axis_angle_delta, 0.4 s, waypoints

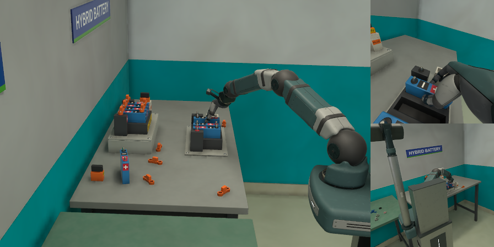R 542 -645 95, 45 5 -89, 5 -100 -3, 18, tips 15 24 124, 16 69 125, 7 44 63. Base. Camera 389 1313 798, 12 -93 -35, -99 -14 3

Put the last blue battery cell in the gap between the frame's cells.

position: 0.0 0.0 0.3; gripper: 1.6; thumb: 0.0 0.1 0.0; index: 0.0 0.0 0.0; middle: 0.0 -0.1 0.8
base: 0.0 0.0 0.0
